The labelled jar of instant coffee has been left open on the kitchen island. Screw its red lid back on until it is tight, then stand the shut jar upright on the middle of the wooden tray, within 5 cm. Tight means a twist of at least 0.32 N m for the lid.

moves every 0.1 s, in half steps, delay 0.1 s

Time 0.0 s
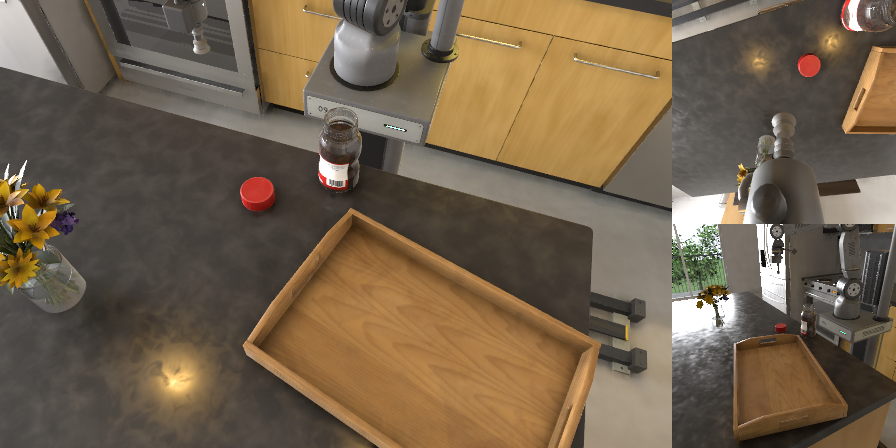C556 R451612400500600500595500468040e510552464

hold
R508512493500490500500
R517530482500474500500
R528550471500458500500
R536568465500444500500
R536582465500434500500
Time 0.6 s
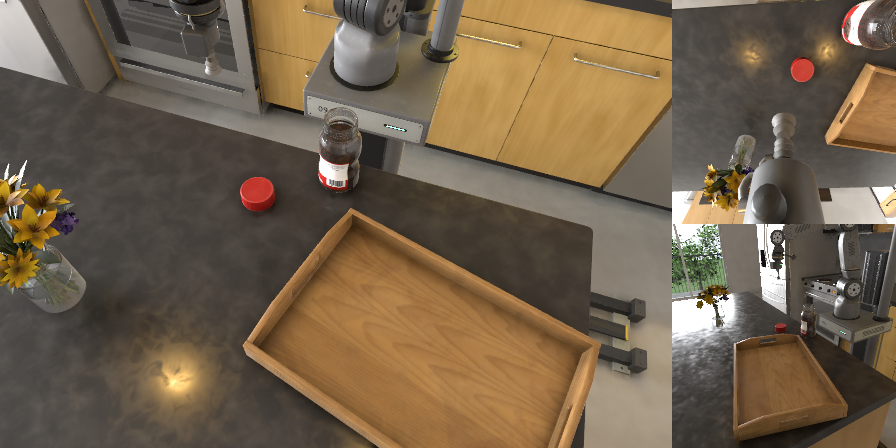C556 R456620396500600500600500492040e510552463

R534594466500428500500
R529602470500426500500
R524606478500426500500
R517604484498428501500
R510598490498432501500
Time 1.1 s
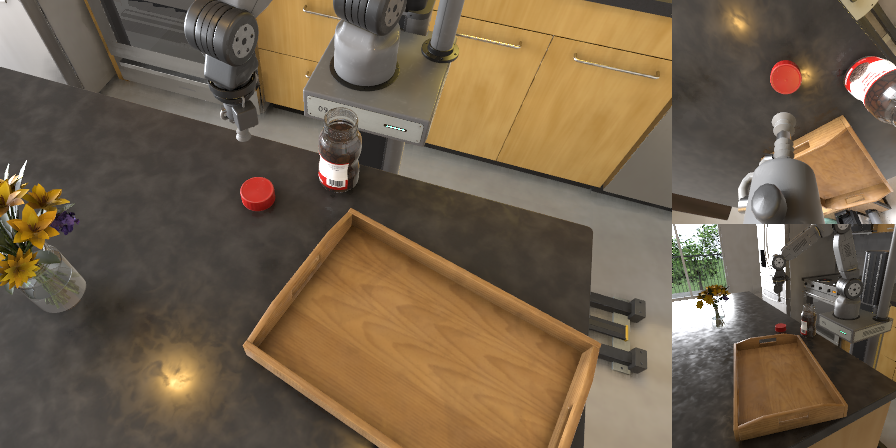C556 R464651387500600500577500564040e503556451

R505584497500444500500
R502566499500456500500
R500542500498470501500
R500516500
hold
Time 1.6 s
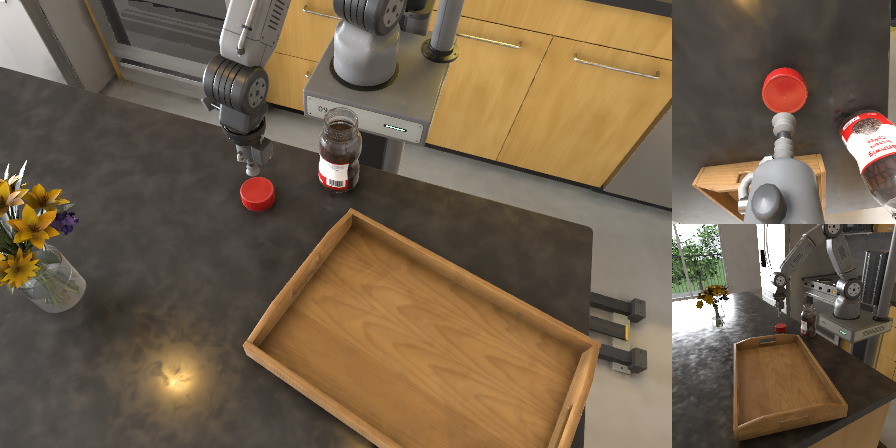C556 R465666387500600500550500587040e498559445

hold
R500504500
R500528500
R502552499500500500460
R502556499
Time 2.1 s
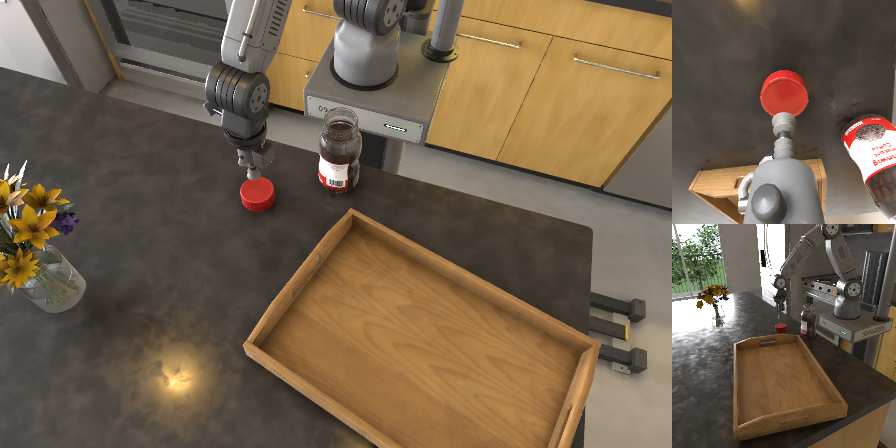C556 R465670387500600500550500587040e497560443

R500548500
R500532500500500500500
R500518500
hold
hold
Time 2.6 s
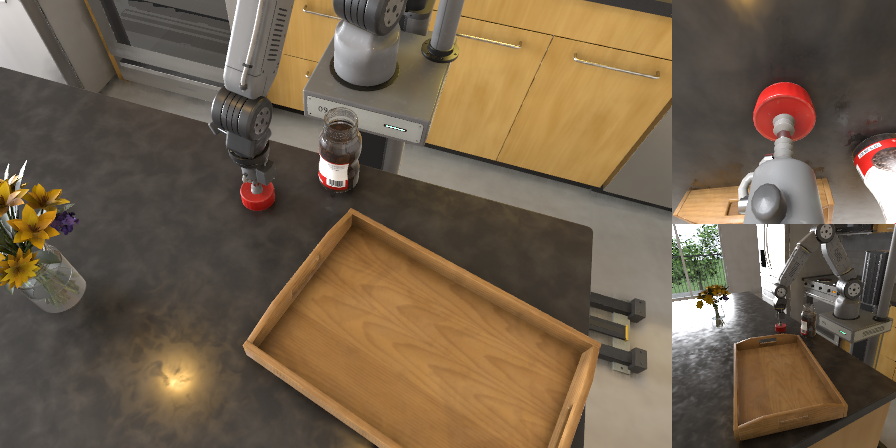C556 R465680387500600500550500587000e493564438

R501478502500492500500
R501452502500482500500
R502428504500476500500
R500414504500472500500
R500402504500466504500
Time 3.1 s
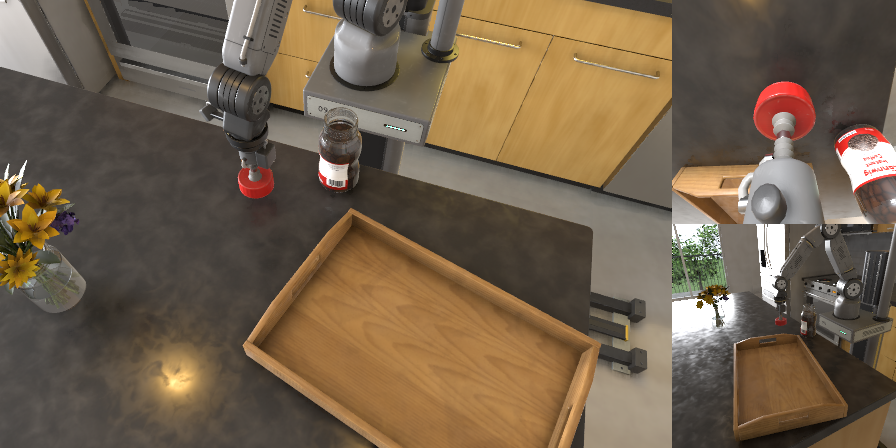C556 R466667387500600500537500593000e496561444

R502396508501462511500
R506396515503462514500
R510400527503464514500
R515412549503464514500
R520432571505464513500
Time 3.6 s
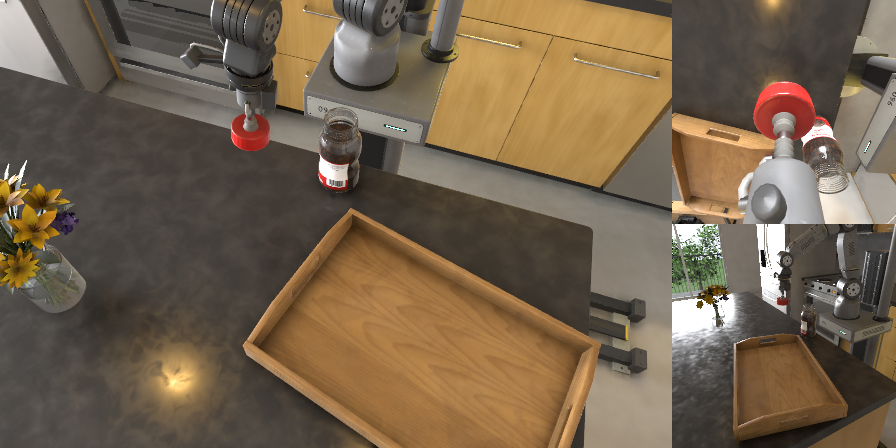C556 R467639393488599499502501600000e509553460

R522458579507468512500
R524480578507472510500
R519494565505476504500
R515502549503482501500
R507504526
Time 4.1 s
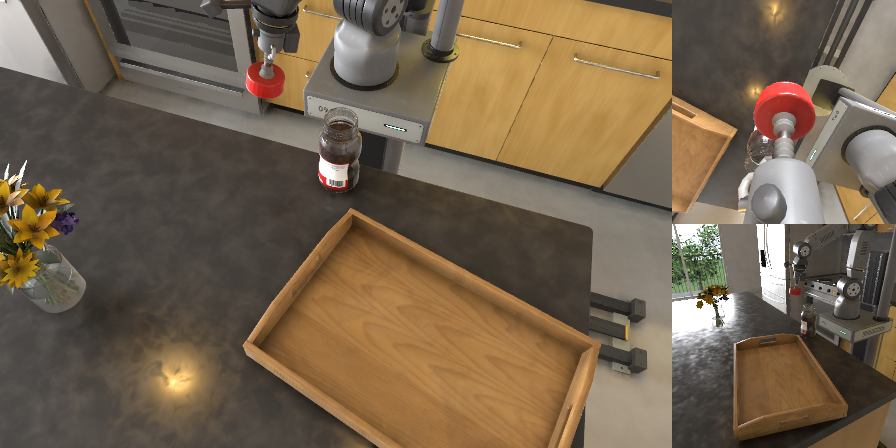C556 R473631412480598498474497597000e526552481

R502500508503498501500
hold
hold
B500501500
B500508500
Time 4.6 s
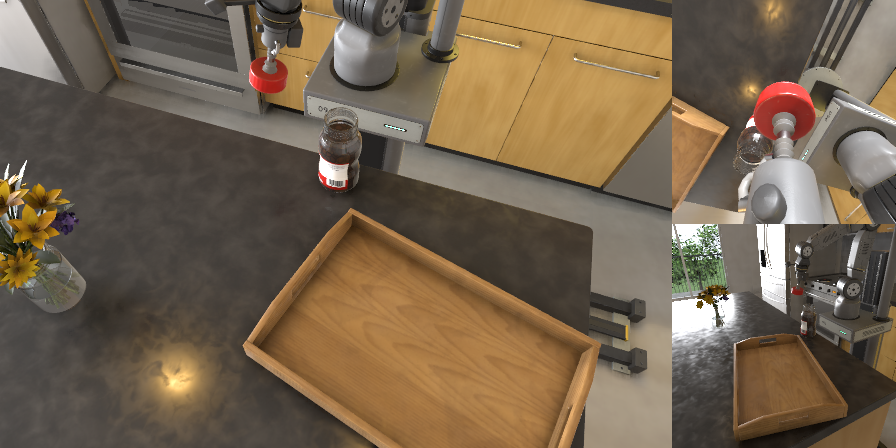C556 R474631415480598499472495596000e528552483

B500521500
R504500498 B500536500
B500547500
B500554501
B500557501
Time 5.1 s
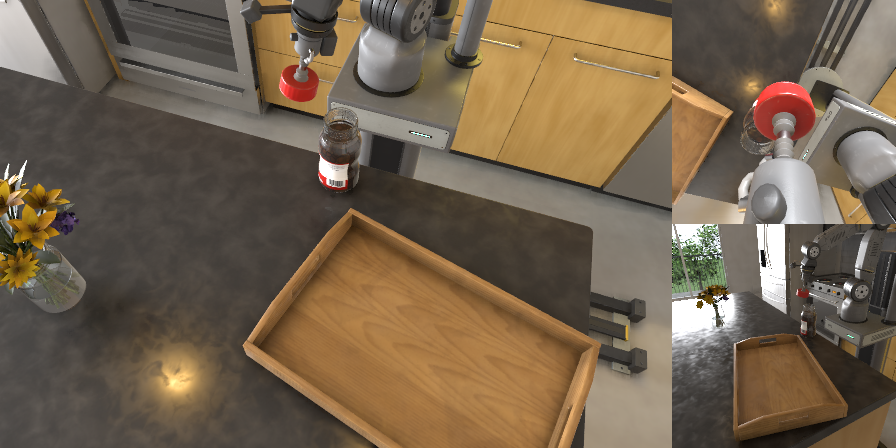C556 R493631408480598499472495596000e548552477

B500555500
B500548500
B500537500
R498500501499500498500 B500525500
B500510500
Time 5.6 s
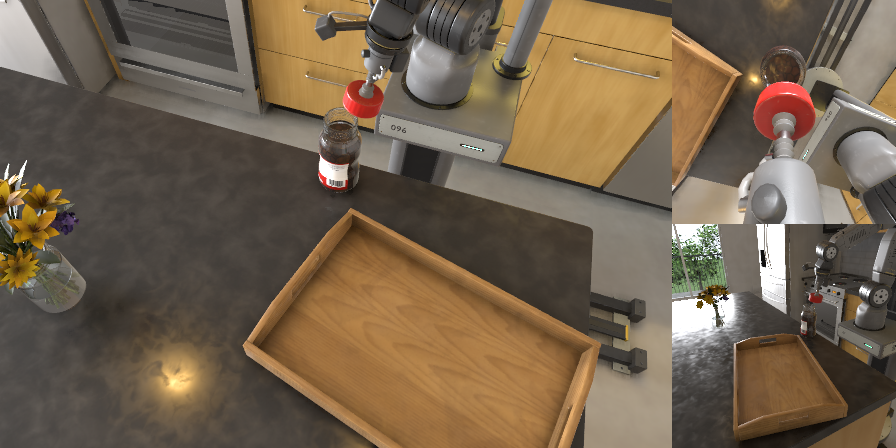C556 R516631400480598499472495596000e569552470

hold
hold
hold
hold
hold
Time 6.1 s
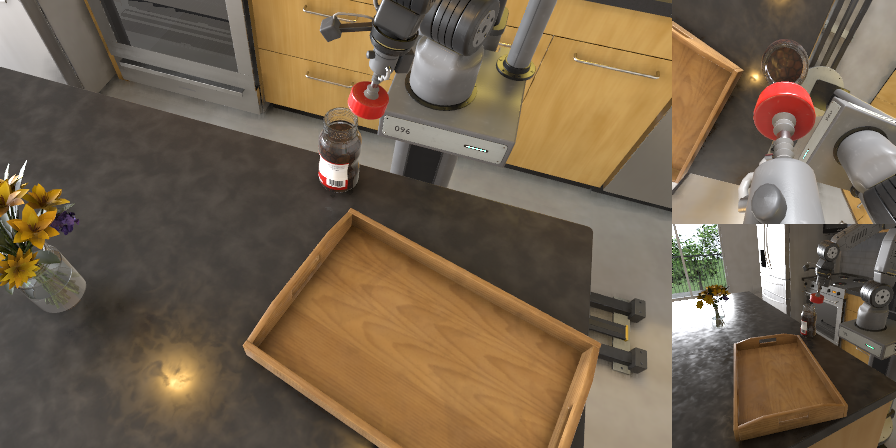C556 R516631400480598499472495596000e571552469

R482516501
R469530501
R463528499
R468520499
R475512500
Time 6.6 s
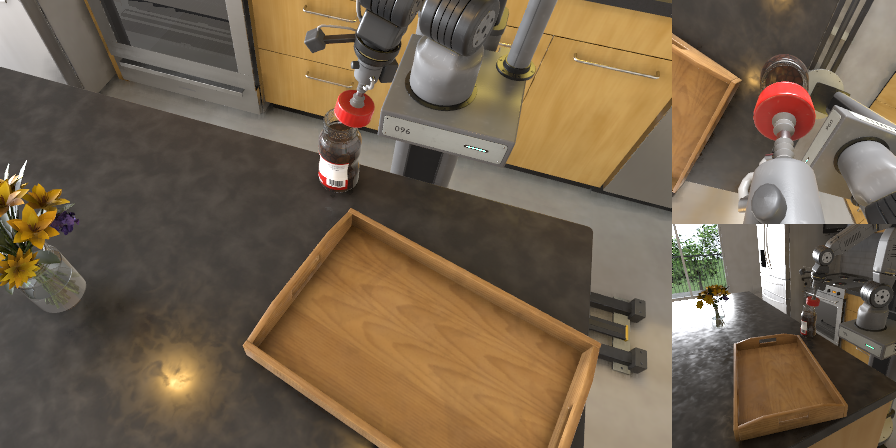C556 R510637400481598499472495596000e567552465

R483508498
R487504498
R488502499
R491504500500500496500
R496506500500500491500
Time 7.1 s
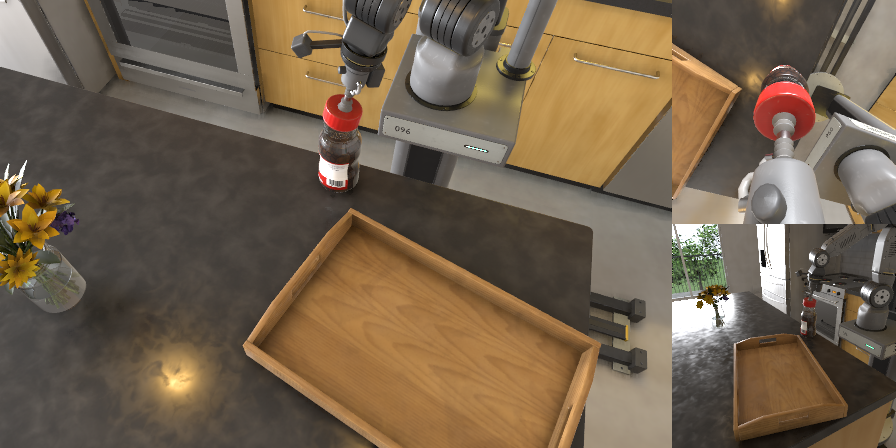C556 R506638400481598499472496596000e564551462

R496510500501500486500
R496512500502500483500
R497512499499500482500
R499512498499500485500
R500512500501500488500
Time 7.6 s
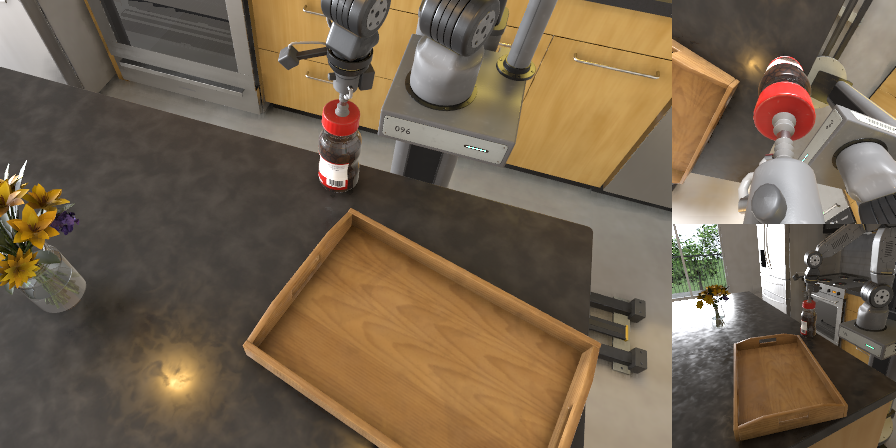C556 R505641400495600499471499596000e560551458

R500510500501500493500
R500508500
R500506500
R500504500
hold
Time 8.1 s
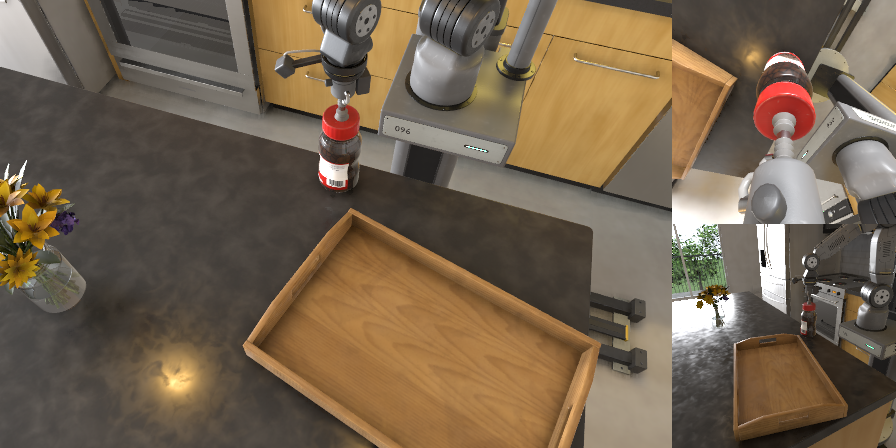C556 R505644400500600500471500596000e557551455

hold
R500504500500518500500
R500510500500550500500
R500514500500578500500
R500520500499594498500
R501524502501602497500
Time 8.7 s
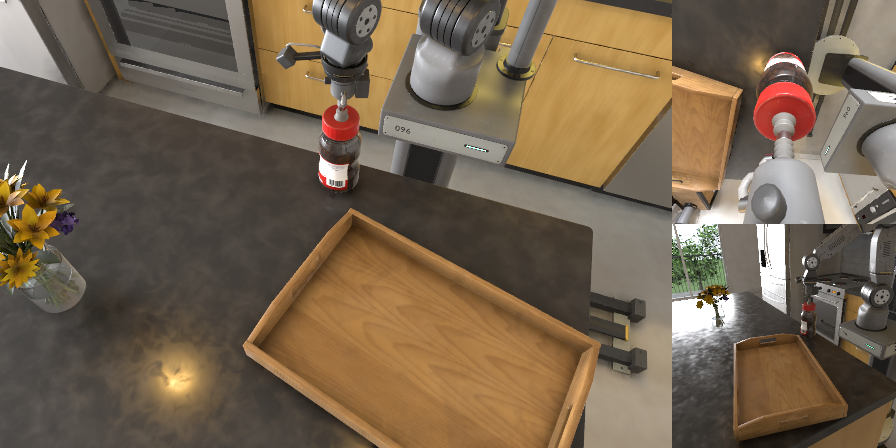C556 R504644400499600499505501600000e557551455

R501524502502604499500
R503524501502604499500
R503524501499606498500
R503526501499606498500
R503528501502604499500
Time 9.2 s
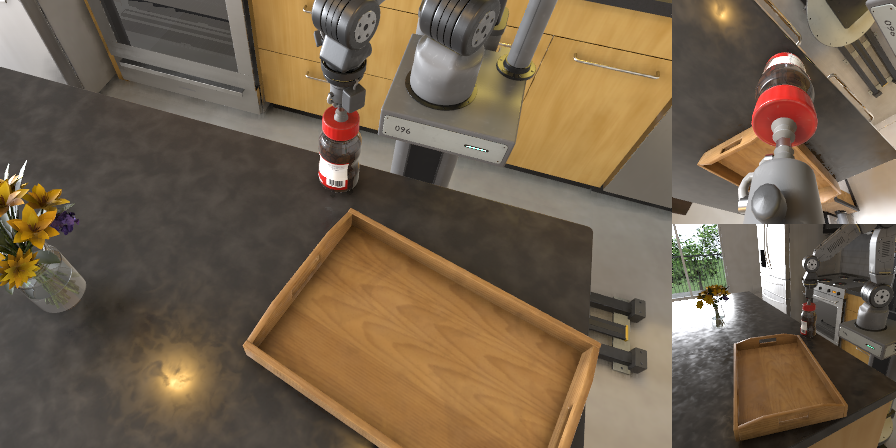C556 R504646400499600499591501542000e556551454

R503530501502604499500
R503530501501604497500
R503532501501604497500
R504532500502606499500
R504532500502606499500
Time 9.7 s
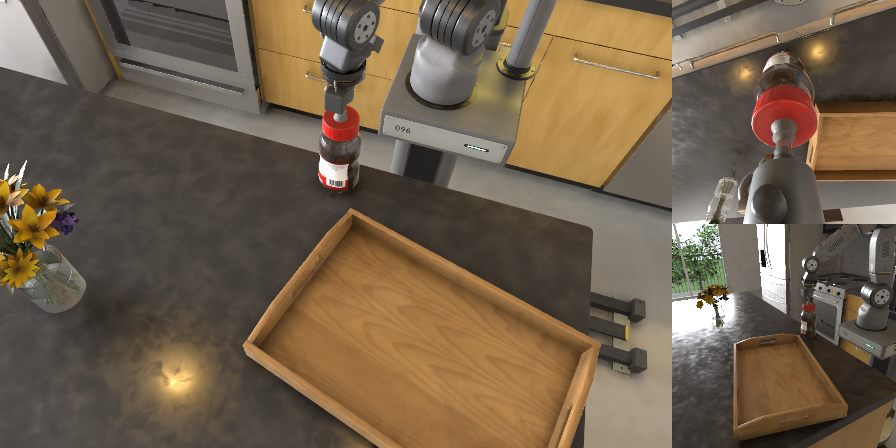C556 R504646400499600499590500456000e556552454

R504532500501604497500
R504534500501604497500
R504534498501604497500
R504534498502606499500
R504532498502606499500
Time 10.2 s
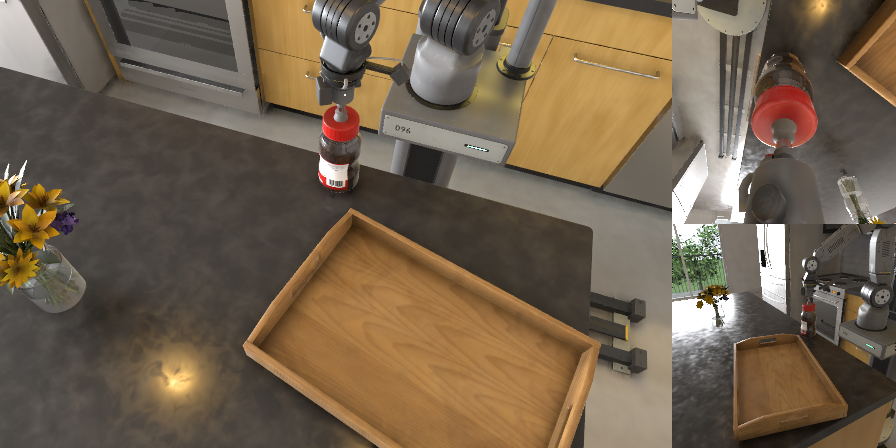C556 R504647400499600499502499400000e556552454

R504532498501604497500
R504534498501596497500
R504534498502582499500
R502534499502566499500
R502536499501554497500
